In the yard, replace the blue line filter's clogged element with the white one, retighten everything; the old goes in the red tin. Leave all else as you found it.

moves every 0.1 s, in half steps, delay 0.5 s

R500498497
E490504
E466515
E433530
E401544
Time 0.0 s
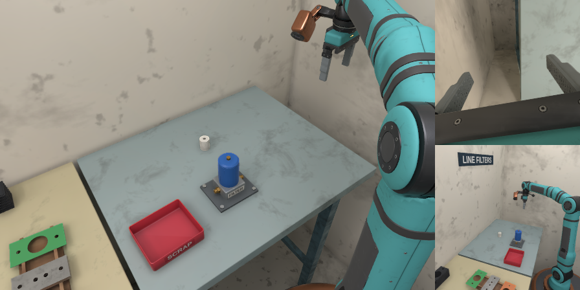C543 R580625462500600500428500431110

E378554
E371558
E379554
E404543
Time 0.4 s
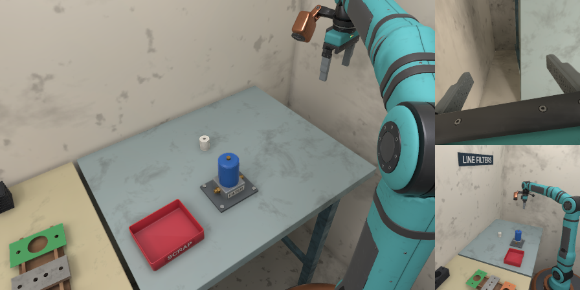C543 R580625462500600500428500431110

E439527
hold
hold
hold
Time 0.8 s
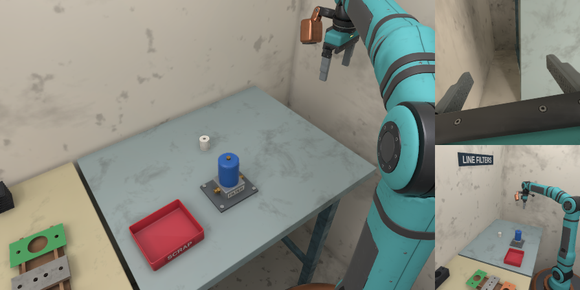C543 R580625462500600500428500431110

hold
hold
hold
R478498476500508500500
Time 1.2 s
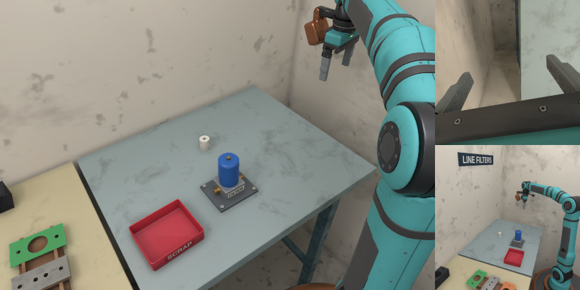C543 R580625462500600500428500431110

R454498453500520500500
R424498426501546501500
R405500408501570501496
R394500399502592501500
R388500396500606500494
R388502395500612500500
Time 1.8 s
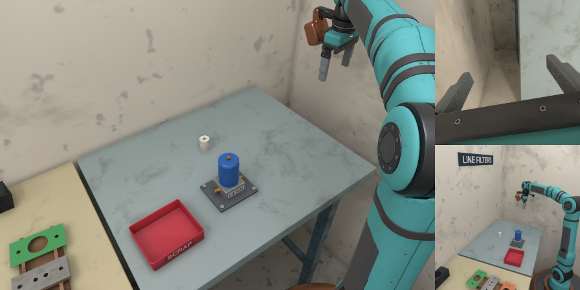C543 R579626461500600500426500432110

R388502394500614500500
R387502394500614502500
R387502395500612502496
R387502394500610502500
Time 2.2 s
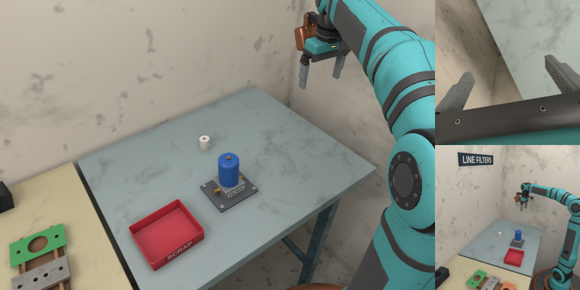C543 R562626445500600500404500472104

R387500395501608502500
R388502394499608503500
R388502394498606501496
R388502395499604501500
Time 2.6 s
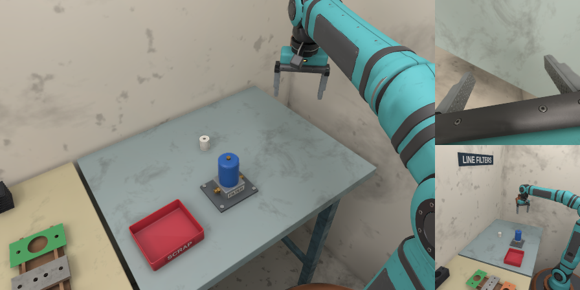C543 R544626429500600500406500533100

R388504396499604502500
R390508398499604502500
R396518403499604502500
R415544422500610502500
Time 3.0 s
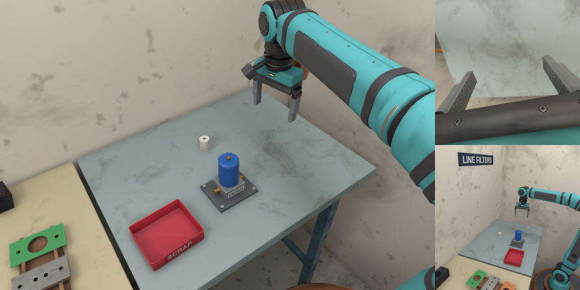C543 R528627415500600501434500575096

R438572443500614502500
R466592468498606502500
R484600485499588502500
R495592493499560503500
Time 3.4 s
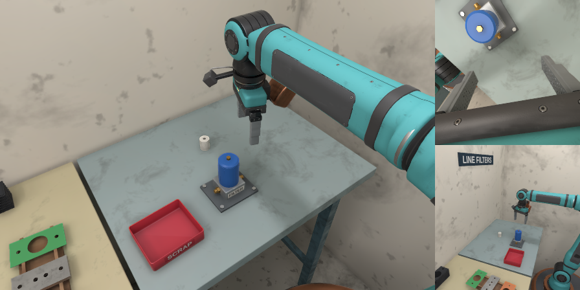C543 R511628399501600501485499599096

R498576496498536501500
R499550498500516500500
R500526500
hold
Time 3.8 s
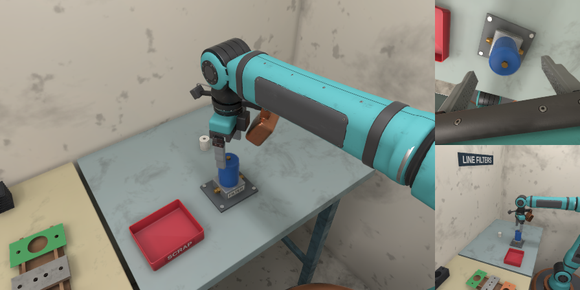C543 R501639390501600501543499590096

hold
hold
hold
hold
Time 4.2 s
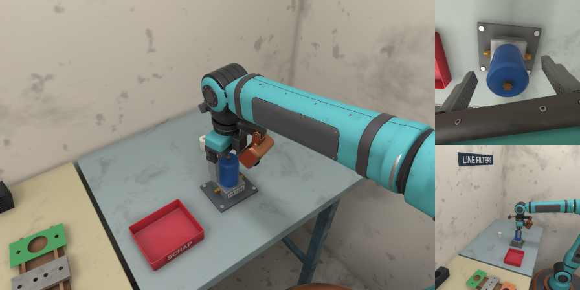C543 R500650390500600500561500579096

hold
R502498499
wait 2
R502502499500500500468
R502506496500500500460
R502506496500500500460
R500504497500500500460
R502502499500500500490
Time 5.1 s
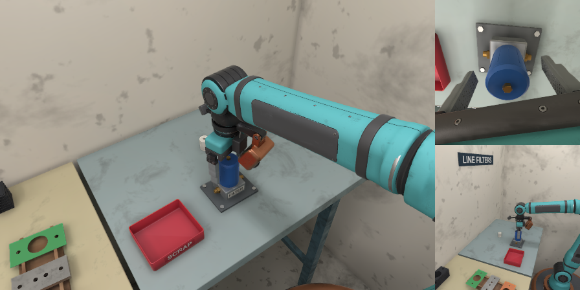C543 R500651390500600500561500579096

R502502499500492500490
R502502499500454500490
R502502499500408500500
R502502499500372500500
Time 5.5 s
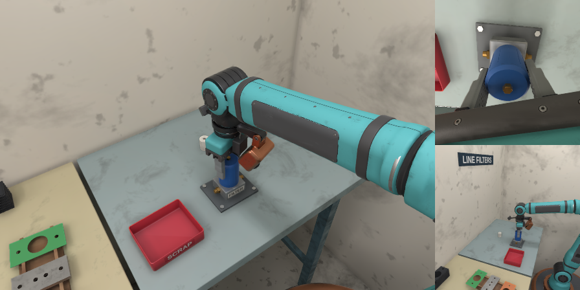C543 R501652389500600500561500579051

R501502497500354500500
R501502498500348500500
R502502498500346500500
R502502498500346500500
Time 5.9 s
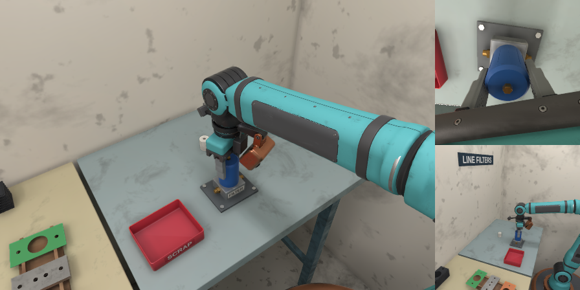C543 R501652389500600500546500589051

R501502498500346500500
R501502498500346500500
R501502499500346500500
R502502499500346500500
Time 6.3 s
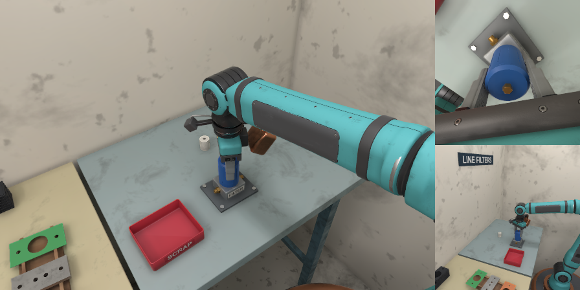C543 R501651389500600500468500595051

R502502499500346500500
R502502500500346500500
R500502500500346500500
R500502500500346498500
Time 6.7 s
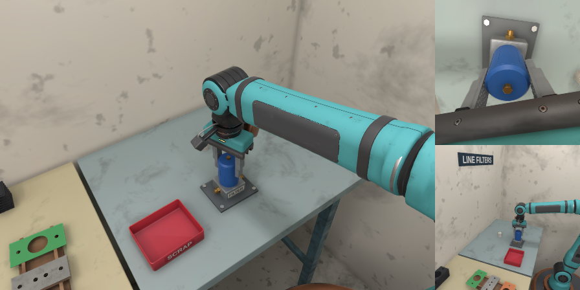C543 R501651389500600500413500549051

R500502500501346498500
R500502500501346498500
R500502500501346499500
R500502500502346499500
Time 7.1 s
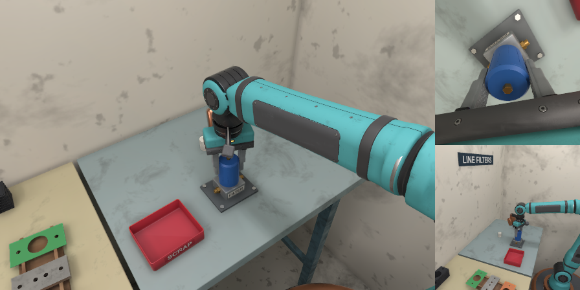C543 R501651389500600500405500468051

R500502500502346499500
R500502500502346500500
R500502498502346500500
R501502498502346501500
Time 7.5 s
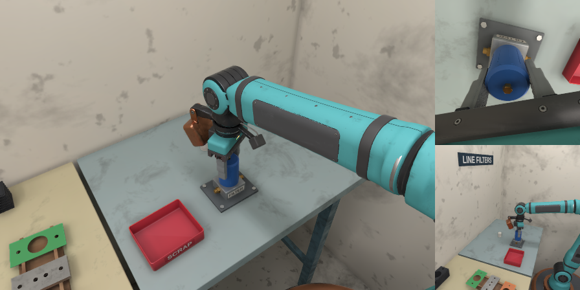C543 R501651389500600500460500408051

R501502498502344501500
R501502499501344501500
R499502498501346502500
R499502498501346502500
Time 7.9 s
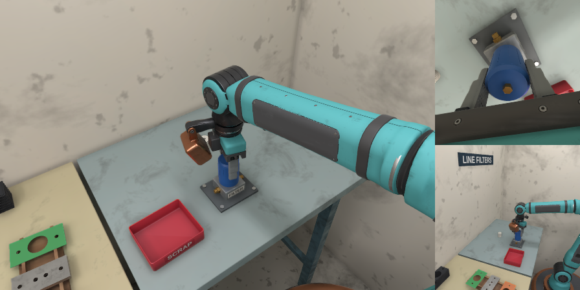C543 R501651389500600500541500409051

R500502498500354502500
R500502498500392500500
hold
R501502498500472500500
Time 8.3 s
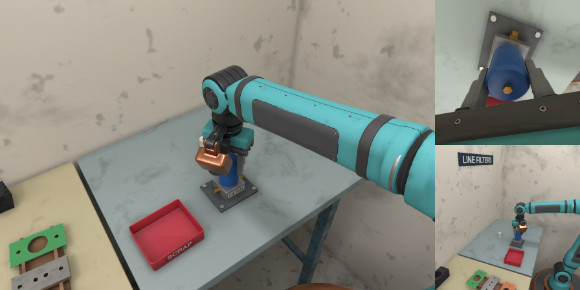C543 R501651389500600500595500470051

hold
hold
hold
R501504498500502500513
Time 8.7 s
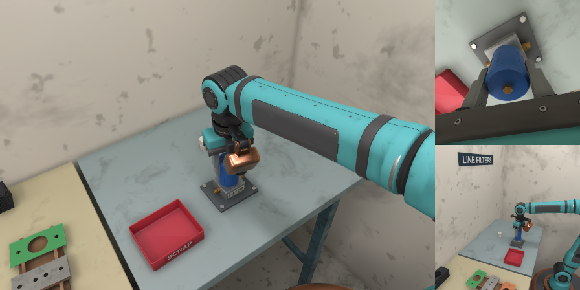C543 R501651389500600500591500542051

R501504498500514500500
R501504498502552501500
R501500498502594501500
R501500498499626502500
